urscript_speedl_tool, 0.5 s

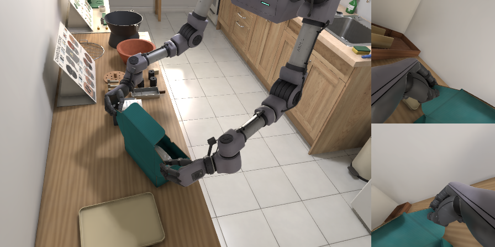R -222 761 891, 27 30 -91, -96 5 -27, 0, tips 15 39 124, 21 52 125, 5 54 125, -11 40 65, -27 38 59. L -11 760 625, -83 30 48, 48 -5 87, 1, tips 15 -38 124, 21 -53 125, 5 -54 126, -11 -40 66, -27 -37 59. Base. Camera 1748, 5 67 74, 100 -8 0

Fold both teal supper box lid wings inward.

speedl(in_tool([-0.001, -0.024, -0.001, -0.36, -0.01, 0.11]), a=5) # right
rq_move(255) # right
set_thumb([0.006, 0.034, -0.025]) # right
set_index([-0.002, -0.021, -0.012]) # right
set_middle([0.000, -0.022, -0.014]) # right
set_ring([0.000, 0.000, -0.006]) # right
set_little([0.000, 0.000, -0.006]) # right
speedl(in_tool([-0.001, 0.026, -0.001, 0.37, 0.00, -0.11]), a=5) # left
rq_move(255) # left
set_thumb([0.011, -0.064, -0.037]) # left
set_index([-0.002, 0.035, -0.020]) # left
set_middle([0.000, 0.036, -0.025]) # left
set_ring([0.000, -0.001, -0.012]) # left
set_little([0.000, 0.000, -0.007]) # left
set_base([0.000, 0.000, 0.000])
